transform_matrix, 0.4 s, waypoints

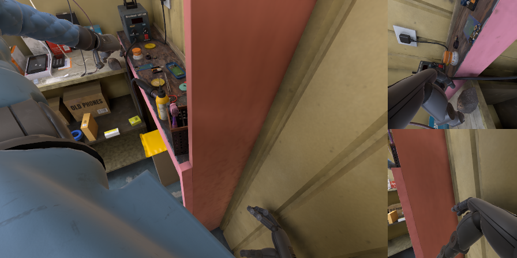R 301 18 792, -13 79 -60, 88 37 31, 96, tips 17 -13 122, 29 106 123, 6 107 125, -18 107 121. L 417 835 996, 11 63 -77, -99 3 -11, 39, tips 17 -9 124, 27 -85 126, 6 -44 73, -13 -41 65. Camera 105 55 1386, 48 45 -76, 68 -73 0
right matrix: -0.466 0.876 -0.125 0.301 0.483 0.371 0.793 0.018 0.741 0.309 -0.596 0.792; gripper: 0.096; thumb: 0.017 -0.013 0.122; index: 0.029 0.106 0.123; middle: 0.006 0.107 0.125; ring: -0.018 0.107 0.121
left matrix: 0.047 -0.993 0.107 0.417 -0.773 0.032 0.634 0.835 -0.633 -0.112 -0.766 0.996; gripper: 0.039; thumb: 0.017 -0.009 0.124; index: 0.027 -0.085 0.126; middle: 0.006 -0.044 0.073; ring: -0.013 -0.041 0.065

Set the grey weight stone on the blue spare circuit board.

right matrix: -0.467 0.875 -0.125 0.301 0.482 0.371 0.794 0.018 0.741 0.310 -0.595 0.792
left matrix: 0.047 -0.993 0.108 0.417 -0.773 0.032 0.634 0.840 -0.633 -0.113 -0.766 0.968; gripper: 0.042; thumb: 0.017 -0.006 0.123; index: 0.027 -0.087 0.125; middle: 0.006 -0.044 0.075; ring: -0.013 -0.041 0.067
